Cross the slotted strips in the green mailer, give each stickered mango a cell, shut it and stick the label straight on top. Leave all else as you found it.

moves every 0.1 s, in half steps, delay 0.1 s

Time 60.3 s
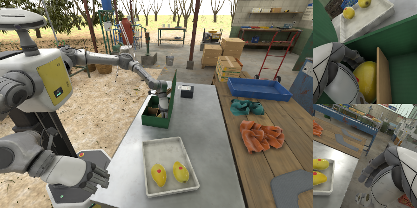C533 R453611314532593517592474471020t516532634i525569635m507568635r489543571e333603292 L507664458500600500474500597076t511496634i527403636m508405635r489453560e436582530

hold
hold
hold
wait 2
L497472501
L497442501
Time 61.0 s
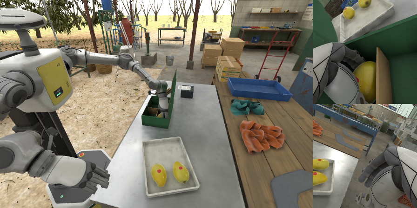C533 R453611314532593517592474471020t516532634i525569635m507568635r489543571e333603292 L507664458500600500474500597075t511495634i527403636m508405635r489453560e436581531

L496416502
L492406509498496499500m500499500r500501503e500440523
L480414528496486500500i499500500r500501505
R502498504500498500500t500497500i500502500m500503500 L465430549493474500500m499499500r500501506
R519504514496490502500t499494500i500506500m500507500 L450448573489462498500m499499500r500501506
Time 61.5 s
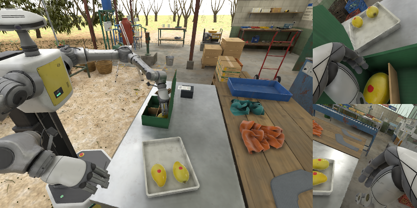C533 R453611314532593517592474471020t516532634i525569635m507568635r489543571e333603291 L505643461501600498468502595075t511495634i526403636m508405635r489454564e433566543

R545514526493480503500t498491500i500509500m500510500 L438460589486452496500r500501505
R577528539490466505500t498489500i500511500m500511500 L427464598483446497500t500499500r500502504
R601538549486456508500t498489500i500511500m500511500 L421464597481444500500r500502503
R614542555483450508500t498489500i500511500m500511500e632460495 L421466597481444500500r500501502
R620542558484448507500t498489500i500511500m500511500e645480513 L424466599482444498500
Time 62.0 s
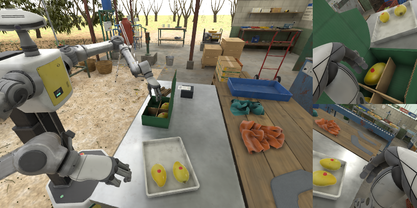C533 R471618323522596516598478499048t513519634i525583635m507583635r489543571e356594288 L488632483507599487430514570075t511495634i526403636m507404635r489457571e407560574

R621542559484448507500t498489500i500511500m500511500e655500531 L426464600483444497500
R620542558483448508500t498489499i500511500m500511500e660518550 L429464599483442497500
R621542559483448508500m500508500 L442464598483442497500
R622542562484448507500t499495500 L458464594484444499500
R617542561484448507500 L481468584484446499500
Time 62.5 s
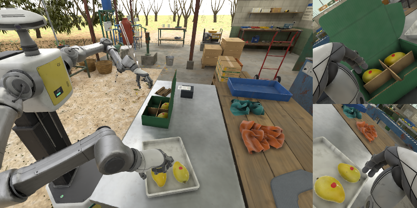C533 R502630336507599509588490546079t511504633i525599635m507599635r489543571e396596302 L471622508519596479406524524075t511494634i526403636m507404635r489456571e377563591

R605538558487452506500 L497470573487450499500
R580528545488464504500 L506478555489462498500
R554518531492476502500 L508484536494474499500
R524508518496488500500 L503490518498486499500
hold
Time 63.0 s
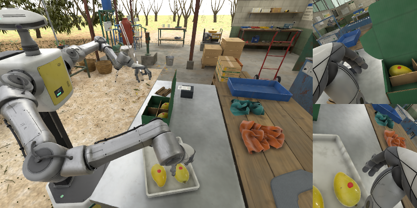C533 R523639347499600501568500573081t511502634i525599635m507600635r489543571e421594321 L472616522528593477404526488075t511494634i526403636m507404635r489456571e369561592

hold
hold
L500500500
hold
L500500500
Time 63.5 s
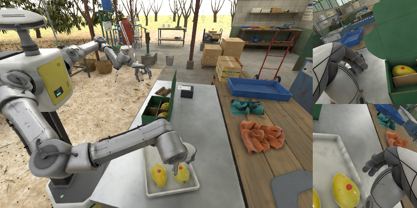C533 R523639348500600500568500573081t511502634i525599635m507600635r489543571e421595321 L472616523528593478404526488075t511494634i526403636m507404635r489456571e369561592

L499500497
L499500497
hold
hold
hold
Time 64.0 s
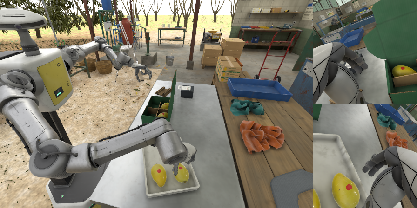C533 R523639348500600500568500573081t511502634i525599635m507600635r489543571e421595321 L472616523528593478404526488075t511494634i526403636m507404635r489456571e370562592

R501516510t500498500i500503500m500503500
R503536521500498500500
R502560523
R501572517
R499578509
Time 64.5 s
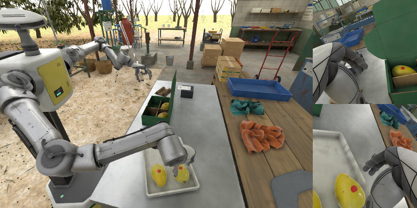C533 R524650352500600500568500574086t510500634i525602635m507602635r489543571e422600326 L472616523528593478404526488075t511494634i526403636m507404635r489456571e370562592

R497574501
R497556501
R497538501
R497518501
hold
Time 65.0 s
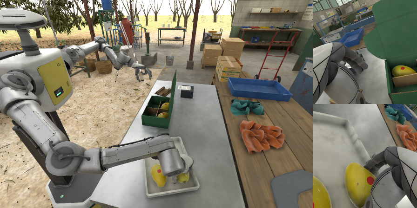C533 R524664352500600500568500574086t510500634i525602635m507602635r489543571e422605329 L472616522528593478404526488075t511494634i526403636m507404635r489456571e370562592

hold
Rt500501500i500497500m500498500
Rt501504500i500493500m500494500
R498498499t501508500i500490500m500491500
Rt502510500i500489500m500490500
Rt502511500i500489500m500489500
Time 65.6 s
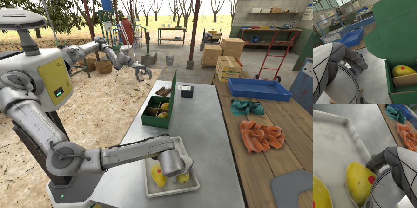C533 R525664352500600500568500574071t511506634i525593635m507594635r489543571e422605330 L472616523528593478404526488075t511494634i526403636m507404635r489456571e370562592

Rt500499500i500500501m500489500
Rt500502500i500498500m500501500
Rt500508500i499496500m500502500r500500499
Rt501515500i499493500m500500499r500500497
Rt501514500m500496499
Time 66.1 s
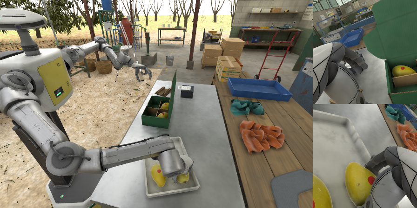C533 R525664352500600500568500574066t512509634i525592635m507590635r489543570e422605330 L472616522528593478404526488075t511494634i526403636m507404635r489456571e370562592

Rt500514499i500491499m500494499r500500497
Rt500512499i500490499r500500497
Rt500512499i499490499r500500497
Rt500512500r500501497
Rt500513500i499491500r500501497
Rt500512500r500501497
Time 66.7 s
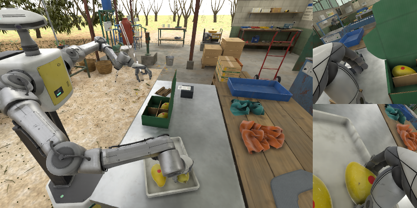C533 R525664352500600500568500574063t512510634i526591635m507588635r489544565e422605330 L472616522528593478404526488075t511494634i526403636m507404635r489456571e370561592

Rt500513499r500501497
R496496500t500512499
Rt500512499r500501498
Rt500512499r500501499
Rt499512499
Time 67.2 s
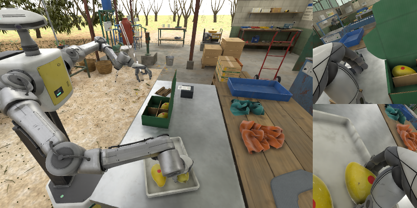C533 R524664352500600500568500574062t512511634i526590635m507588635r489546561e422605329 L472616522528593478404526488075t511494634i526403636m507404635r489456571e370561592

Rt499512499
Rt499512499r500501500
R498482499t499512499
R497456501t499512499
R495430504t499512499
R492412509t499512499
R481416526t499512499
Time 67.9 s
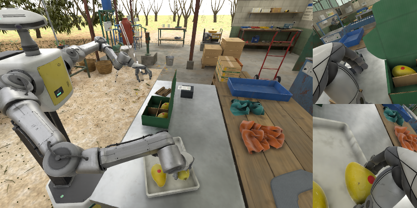C533 R524654352500600500568500574062t512511634i526590635m507588635r489547560e421602326 L472616522528593478404526488075t511494634i526403636m507404635r489456571e370561592

R467434553t499512499e489484477
R452456581t499512500
R439468601t499512500
R432474613t499512499
R430474621t499512499
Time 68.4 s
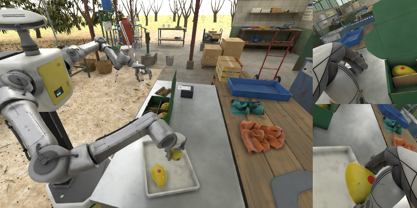C533 R514641371500600499568500574062t512510634i526590635m507588635r489547560e416602320 L472616522528593478404526488075t511494634i526403636m507404635r489456571e370561592

R428474623502498501500t499512499
R428474623t499512499
R427474622t499512499
R428474623t499512499
R430474621t499512499
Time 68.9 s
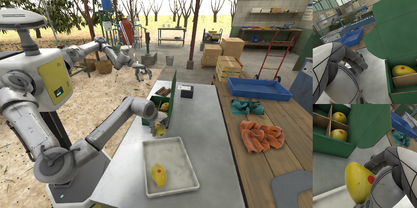C533 R495635403500600500567500574062t512511634i526590635m507588635r489547560e419607326 L472616523528593478404526488075t511494634i526403636m507404635r489456571e370562592

R430474621t498512499
R431474619500498500500t498512499
R434474621t498512499
R447478627502498501500t498512499
R463488635t498512499
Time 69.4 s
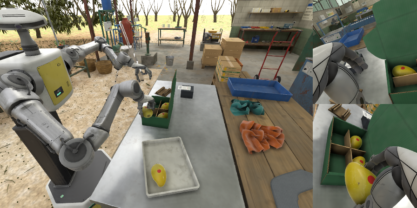C533 R478629435500600500567500574062t512511634i526590635m507587635r489547560e428611345 L472616523528593478404526488075t511494634i526403636m507404635r489456571e370562592

R488498636t498512499
R514508633t498512499
R536516631t498512499
R551522626t498512499
R555524619t498512499
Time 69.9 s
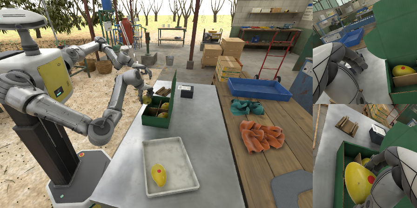C533 R481631471499600499567501575062t512511634i526590635m507587635r489547560e437609377 L472617523528593478404526488075t511494634i526403636m507404635r489456571e370562592

R556522610t498512499
R547518591t498512499
R535512564t498512499
R520506536t498512499
R509500512t498512499 L498496496
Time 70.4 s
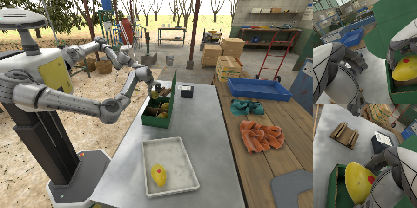C533 R492636496499600499566501575062t512511634i526590635m507588635r489547560e438604399 L472617523528593478404526488075t511494634i526403636m507404635r489456571e370562592

Rt498512499
Rt498512499
Rt498512499
Rt497512499
Rt497512499
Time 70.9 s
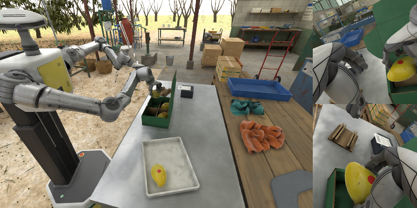C533 R493637496500600500566500575062t512511634i526590635m507588635r489547560e438604399 L472616523528593478404526488075t511494634i526403636m507404635r489456571e370562592

R500498496t497512499
Rt497512499
R500496496t497512499
Rt497512499
R498496496t497512499
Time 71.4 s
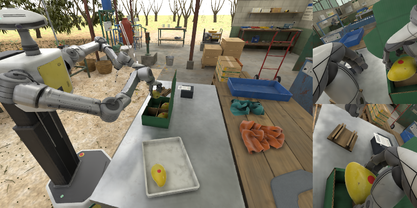C533 R494637496500600500567500575062t512511634i526590635m507587635r489547560e438604399 L472616523528593477404526488075t511494634i526403636m507404635r489456571e370562592

Rt497512499
Rt497512499 B498495501
Rt497512499 B496488503
Rt497512499 B496486504
Rt497512499
Rt497512499
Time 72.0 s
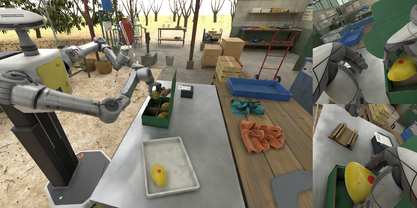C533 R492637493500600500566500575062t512511634i526590635m507587635r489547560e437604395 L470616519528593478404526487075t511494634i526403636m507404635r489456571e368562588

Rt497512499
Rt497512499
Rt497512499
Rt497512499
Rt497512499
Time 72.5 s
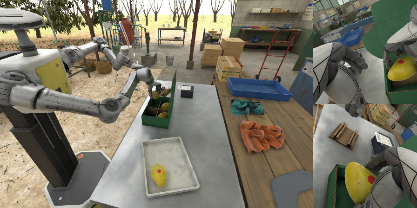C533 R492637494500600500566500575062t512511634i526590635m507587635r489547560e437604396 L471617520528593478404526487075t511494634i526403636m507404635r489456571e368562589

Rt497512499
Rt496512499
Rt496512499
Rt496512499
R498516496t496512499
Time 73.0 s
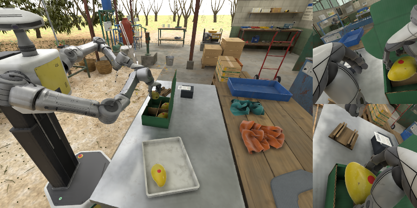C533 R492637493500600500566500575062t512511634i526590635m507587635r489547560e437604396 L471616520528593478404526487075t511494634i526403636m507404635r489456571e368562589

R498544499500498500500t496512499
R498568499t496512499
R497578501t496512499
R498580499t496512499
R498576499501500498500t496512499
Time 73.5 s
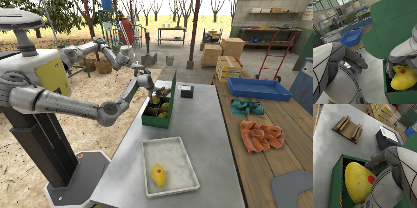C533 R492652494499600500565501576062t512511634i526590635m507588635r489547560e433612397 L471616520528593478404526487075t511494634i526403636m507404635r489456571e368562589

R498556496t496512499
R497536498t496511499i499492500
R497514498t498505500i500496500m500499500
Rt500499500i500501500m500501500
R499498497
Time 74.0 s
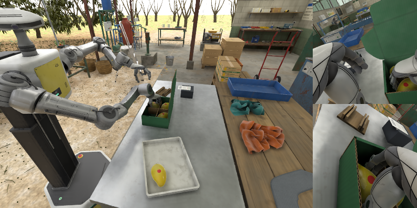C533 R492664494500600500565500576063t512510634i526591636m507588635r489547560e431616398 L471616520528593478404526487075t511494634i526403636m507404635r489456571e368562589

Ri500501500m500501500
Rt500499500i500501500m500501500
R497496498t500499500i500502500m500502500
Rt500497500i500503500m500504500
Rm500503500
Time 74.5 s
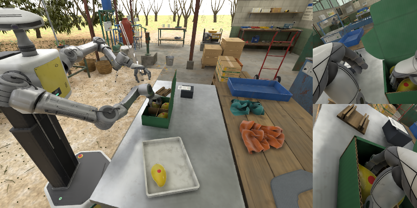C533 R492664494500600500565500576068t512507634i526593636m507590635r489547560e431616398 L471616520528593478404526487075t511494634i526403636m507404635r489456571e368562589

Ri500501500
Rt500501500m500502500r500498503
Rr500497507
Rr500497507
Ri499500500r500499506
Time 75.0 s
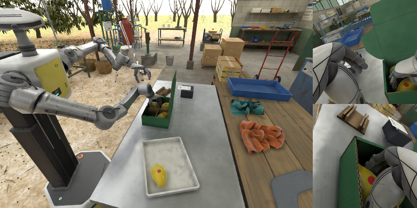C533 R492664493500600500565500576072t511507634i526595636m507594635r489544566e431616398 L471616520528593478404526487075t511494634i526403636m507404635r489456571e368562589

Rr500500504
hold
hold
hold
R499472497
